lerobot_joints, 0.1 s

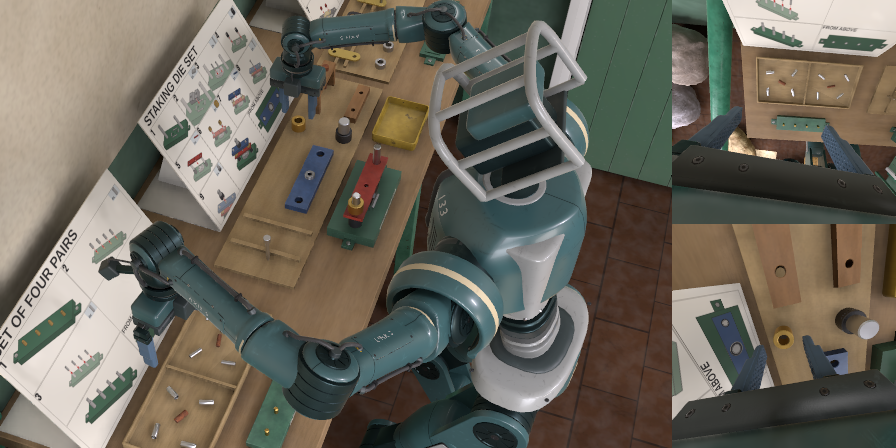R joints 94 36 -107 63 -80 80 -74, 585 -285 66, -1 0 -100, -99 -16 1, 50. L joints -19 119 28 92 118 -95 15, 411 436 282, 0 0 -100, 0 -100 0, 110. Torso joints 387. Base. Camera -191 1102 1608, 28 -57 -77, -89 -46 2
{"right_j1.pos": 94.4, "right_j2.pos": 35.6, "right_j3.pos": -106.6, "right_j4.pos": 62.7, "right_j5.pos": -80.2, "right_j6.pos": 79.9, "right_j7.pos": -73.6, "right_grip.pos": 46, "left_j1.pos": -19.0, "left_j2.pos": 119.0, "left_j3.pos": 27.8, "left_j4.pos": 91.9, "left_j5.pos": 117.6, "left_j6.pos": -94.7, "left_j7.pos": 14.9, "left_grip.pos": 100, "t1.pos": 386.9, "forward.pos": 0.0, "left.pos": 0.0, "turn_left.pos": 0.0}

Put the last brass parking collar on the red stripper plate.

{"right_j1.pos": 93.4, "right_j2.pos": 35.5, "right_j3.pos": -106.7, "right_j4.pos": 62.4, "right_j5.pos": -80.6, "right_j6.pos": 78.9, "right_j7.pos": -73.7, "right_grip.pos": 46, "left_j1.pos": -19.1, "left_j2.pos": 119.1, "left_j3.pos": 27.8, "left_j4.pos": 91.8, "left_j5.pos": 117.6, "left_j6.pos": -94.7, "left_j7.pos": 14.9, "left_grip.pos": 100, "t1.pos": 386.9, "forward.pos": 0.0, "left.pos": -0.2, "turn_left.pos": 0.0}
